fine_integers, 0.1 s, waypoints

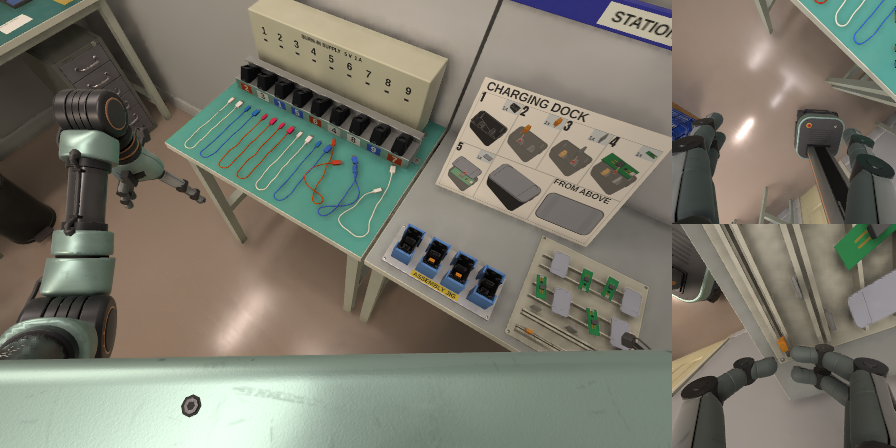R 145 -632 845, -12 -5 -99, 58 -81 -3, 12, tips 0 -15 129, 12 15 131, -12 14 130. L 506 359 1050, 0 0 -100, 0 -100 0, 126, tips 0 75 145, 12 -74 147, -12 -74 147. Base. Camera 117 -2 1645, 47 -1 -88, -1 -100 0
14547,-63216,84503,29753,9600,-2018,1248,0,-1519,12917,1151,1462,13051,-1152,1416,13037,50552,35911,105013,31416,-5,-30,12610,0,7514,14544,1152,-7408,14653,-1151,-7408,14653,0,0,0

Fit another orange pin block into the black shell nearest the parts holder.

14550,-63016,83703,29776,9526,-2015,1227,0,-1601,12921,1151,1497,13046,-1152,1405,13044,50625,35996,104951,31399,-5,-33,12610,0,7516,14543,1151,-7410,14652,-1152,-7410,14652,-12,-14,2
